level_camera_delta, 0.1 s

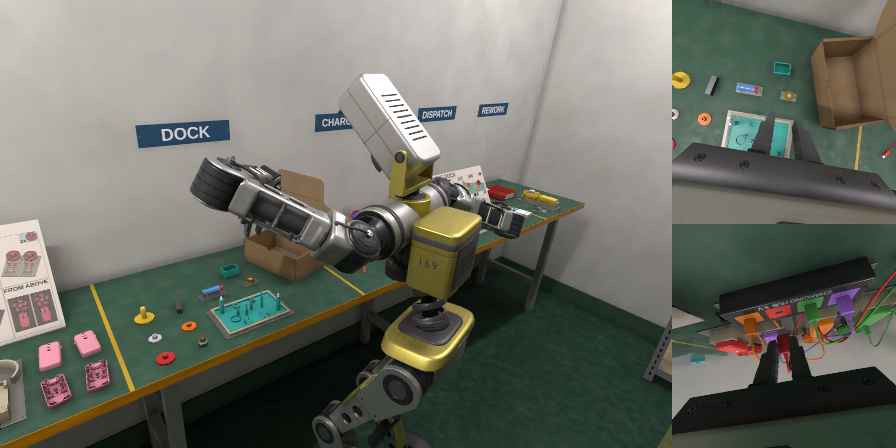R 258 636 1497, -47 64 61, -79 0 -61, 16. L -219 496 1065, -27 88 39, 82 0 58, 25. Base. Camera 1507, 2 40 92, 100 -5 0

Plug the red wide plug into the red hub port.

R499512500500500500484 B500500500
